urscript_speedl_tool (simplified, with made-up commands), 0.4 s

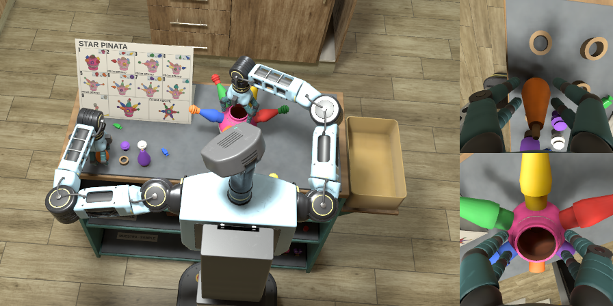R 93 1532 1119, 0 100 0, 88 0 -48, 84, tips 19 -50 131, 19 50 131, -19 49 131, -19 -49 131. L -392 1657 1002, 0 100 0, -2 0 100, 48, tips 19 32 131, 19 -32 131, -19 -32 131, -19 32 131. Base. Camera 2566, 3 85 52, 100 -4 0

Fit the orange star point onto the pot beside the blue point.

right: speedl(in_tool([0.000, 0.001, 0.001, 0.00, 0.00, 0.00]), a=5)
right: rq_move(93)
right: set_thumb([0.000, 0.022, 0.000])
right: set_index([0.000, -0.023, 0.000])
right: set_middle([0.000, -0.024, 0.001])
right: set_ring([0.000, 0.023, 0.001])
left: speedl(in_tool([-0.001, 0.000, 0.003, 0.00, 0.00, 0.00]), a=5)
left: rq_move(174)
left: set_thumb([0.000, -0.023, 0.000])
left: set_index([0.000, 0.024, 0.000])
left: set_middle([0.000, 0.023, 0.001])
left: set_ring([0.000, -0.023, 0.000])
set_base([0.000, 0.000, 0.000])
